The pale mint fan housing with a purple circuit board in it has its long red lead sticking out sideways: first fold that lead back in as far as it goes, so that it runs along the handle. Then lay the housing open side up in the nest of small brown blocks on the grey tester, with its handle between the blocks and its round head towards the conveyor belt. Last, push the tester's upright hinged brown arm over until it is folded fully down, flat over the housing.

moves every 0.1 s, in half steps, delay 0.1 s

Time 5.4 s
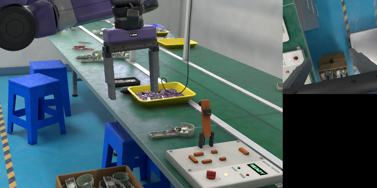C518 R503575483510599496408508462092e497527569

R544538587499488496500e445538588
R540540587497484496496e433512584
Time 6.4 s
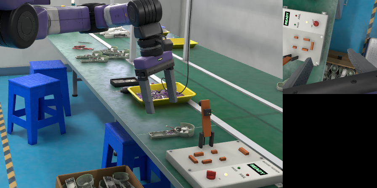C518 R521601533524597495436512424085e457550605

R515542577496464488500
R512542573494464489500
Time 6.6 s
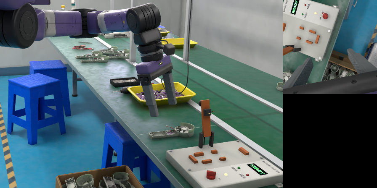C518 R523606541528596497448513416085e449555608

R510542571495466491500
R510542571495466491500
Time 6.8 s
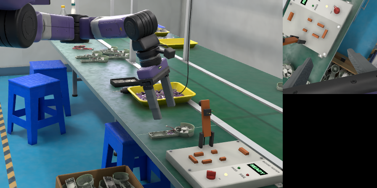C518 R524611549532595498459512409085e442560609

R512540571495464491500
R509540569495464491500
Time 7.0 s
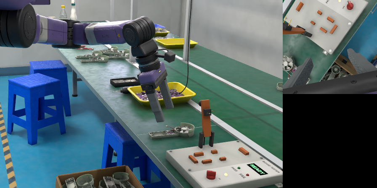C518 R525615557535594500473511404085e435565610

R510540571494464489500
R510540571494464489500
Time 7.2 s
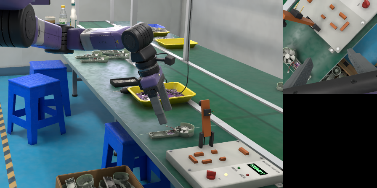C518 R526620565539592503486509401085e429570609

R510542571495464491500
R510540571495466491500
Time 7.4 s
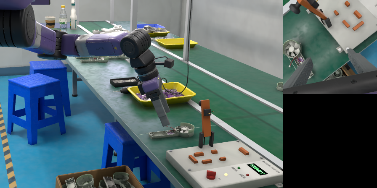C518 R527625573541591506500507400085e424575608

R510540571495466491500
R510540571494464489500
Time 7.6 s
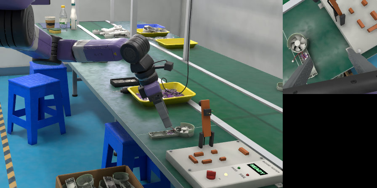C518 R528630582543590510513504401085e421579607

R506534562495470491500
R505526548497476494500
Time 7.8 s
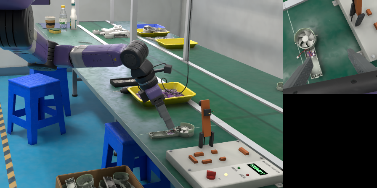C518 R529634589545588513525501403085e417583605

R504516528499484496500
R501504510500494498500
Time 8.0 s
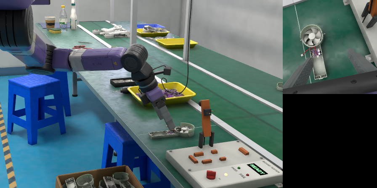C518 R530636592545588515532500405085e417585604

hold
hold
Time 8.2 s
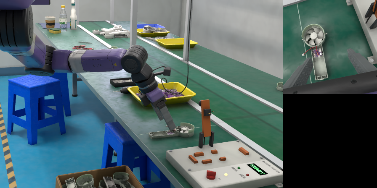C518 R530636593546588515532500405085e417585604

R500498498
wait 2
R499496496
hold
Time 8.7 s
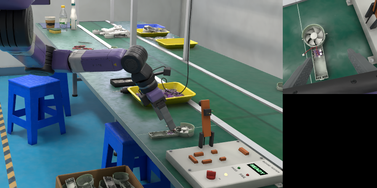C518 R530636593546588515532500405085e417585604

R500496498
hold
hold
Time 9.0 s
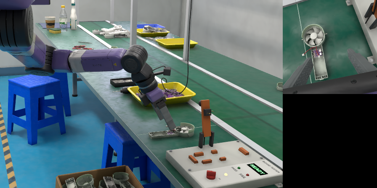C518 R530636592546588515532500405085e417585604

R511514505
R521534509
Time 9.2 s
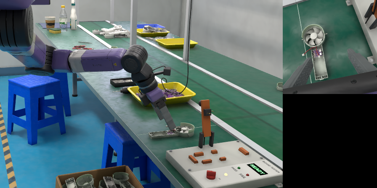C518 R530638593546588515532500405085e417586604

R523544507
R517542504
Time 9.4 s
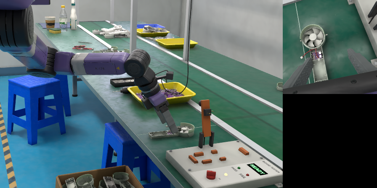C518 R533643594545588515532500405085e419588603

R510532497
R505518491
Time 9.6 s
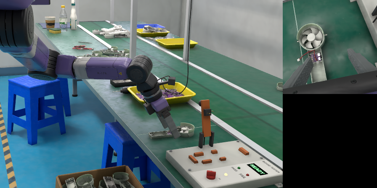C518 R534647594545588515532500405085e420589601

R504504487
R504496485
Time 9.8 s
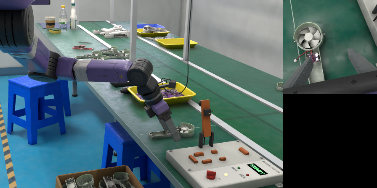C518 R535648593546588515532500405085e421590601

R503484490
R502474502
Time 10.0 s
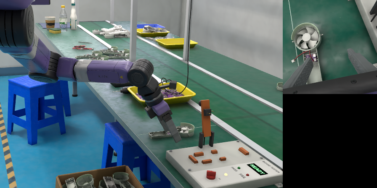C518 R535647592546588515532500405085e421590601

R509474537
R515480567
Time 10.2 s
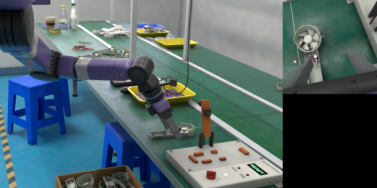C518 R536644595546588515532500405085e422588602

R516490571
R514504559
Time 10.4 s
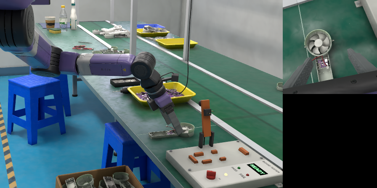C518 R538643603545588515532500405085e422585604

R509518533
R501524508502498498500
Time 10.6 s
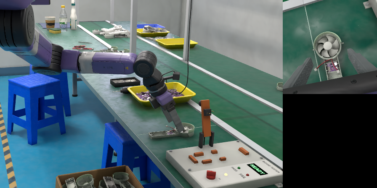C518 R539645608545588515532500405085e423585604

R491518491
R484506484
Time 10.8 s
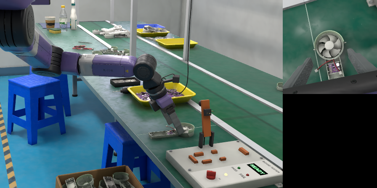C518 R538648607546587516532500405085e422587603

R481498480
R483498478
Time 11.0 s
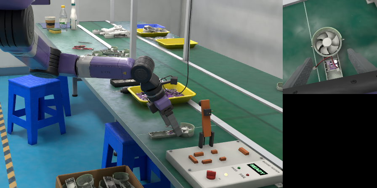C518 R536648605546587516533500405085e420587603

R485498478
R487498478
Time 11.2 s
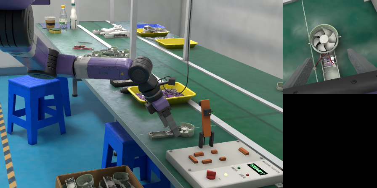C518 R535648603546587516533500405085e419588602

R491498475
R493498475
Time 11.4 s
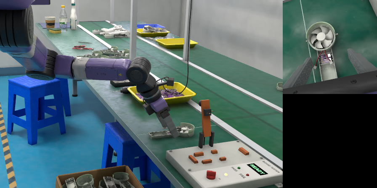C518 R533648600546587516533500405085e418589602

R494498475
R496496474
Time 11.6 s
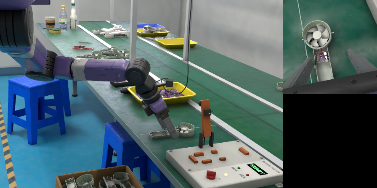C518 R533648598546587516533500405085e418590601

R499498476
R502498482
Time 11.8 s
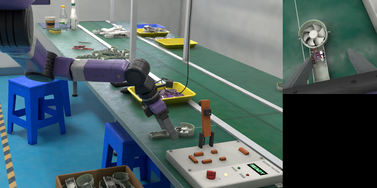C518 R533648595546587516533500405085e418590601

hold
hold
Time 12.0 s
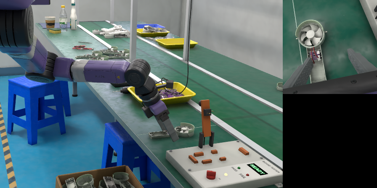C518 R533648594546587516533500405085e418590601

hold
hold
R495498511
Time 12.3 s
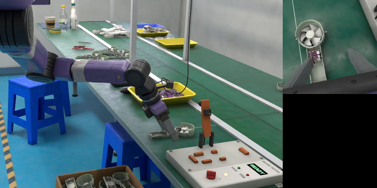C518 R533648594546587516533500405085e418590601

R489498526498500502485
R489498536
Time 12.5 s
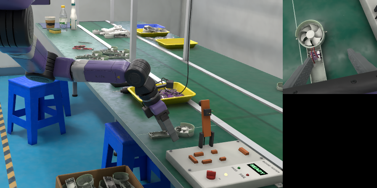C518 R532648596546587516533500405085e417589602

R491500540500500500471
R494508529
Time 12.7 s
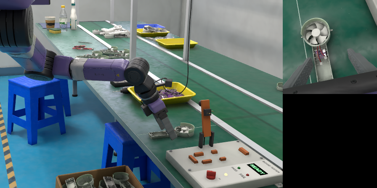C518 R531648600545588515532500405070e416588602

R496514513500500500489e491512495
R498512502
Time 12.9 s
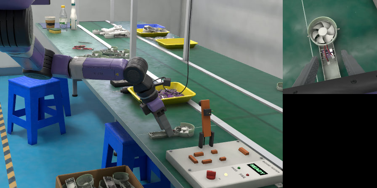C518 R531650603545588515532500405048e415589602

R498506500
hold
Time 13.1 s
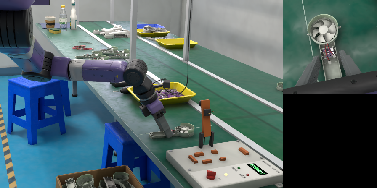C518 R530651603545588515533500405048e415590601

R500498498
R500496498500500500486
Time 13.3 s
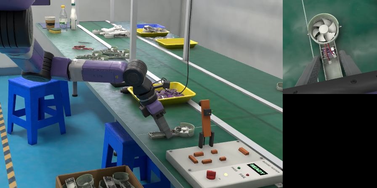C518 R530651604545588515533500405048e415590601

hold
hold
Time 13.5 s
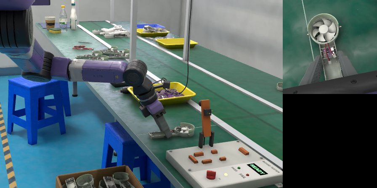C518 R530651603545588515533500405037e415590601

hold
R500486498502500500496
